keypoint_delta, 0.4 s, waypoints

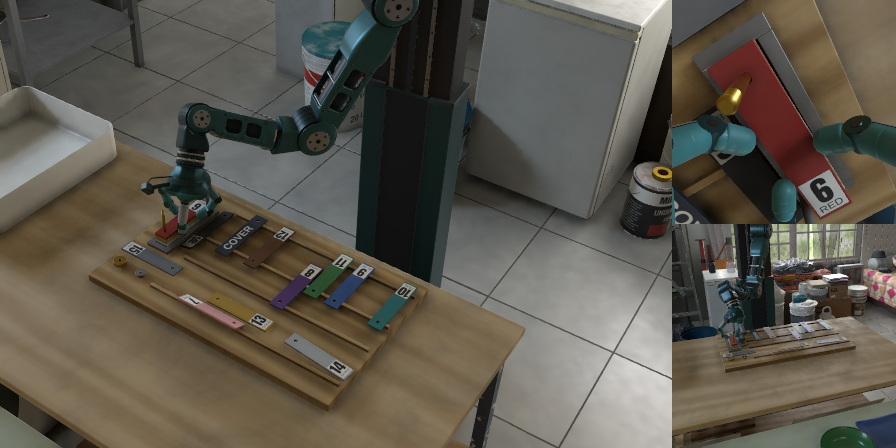R -291 1278 1546, -11 99 7, 6 -7 100, 45, tips 0 -31 137, 28 16 137, -25 14 136. Base. Camera 1326, 2 64 77, 100 -3 0

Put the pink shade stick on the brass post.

R499494500502501493503500507t500498501i502501501m495502502 B500500500
